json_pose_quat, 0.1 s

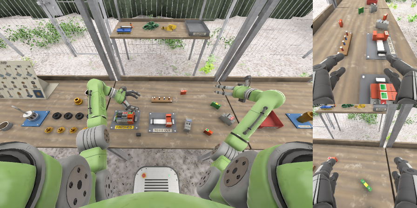R 590 -463 214, 81 7 -58, 9 -100 0, 126, tips 18 -74 147, 18 74 147, -18 74 147, -18 -74 147. L 538 137 130, 1 -79 -61, -100 0 -1, 93, tips 18 55 147, 18 -55 147, -18 -55 147, -18 55 146. Base. Head 0 54. Camera 107 2 717, 58 0 -81, 0 -100 0
{"right": {"position": [0.590, -0.463, 0.214], "rotation": [0.019, -0.887, -0.042, -0.460], "gripper": 0.126, "thumb": [0.018, -0.074, 0.147], "index": [0.018, 0.074, 0.147], "middle": [-0.018, 0.074, 0.147], "ring": [-0.018, -0.074, 0.147]}, "left": {"position": [0.538, 0.137, 0.130], "rotation": [0.306, 0.635, -0.636, 0.316], "gripper": 0.093, "thumb": [0.018, 0.055, 0.147], "index": [0.018, -0.055, 0.147], "middle": [-0.018, -0.055, 0.147], "ring": [-0.018, 0.055, 0.146]}, "base": [0.000, 0.000, 0.000], "head": [-0.001, 0.950]}

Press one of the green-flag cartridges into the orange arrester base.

{"right": {"position": [0.590, -0.465, 0.213], "rotation": [0.020, -0.886, -0.042, -0.461]}, "left": {"position": [0.537, 0.135, 0.130], "rotation": [0.305, 0.635, -0.636, 0.316], "index": [0.018, -0.054, 0.147], "ring": [-0.018, 0.054, 0.146]}}
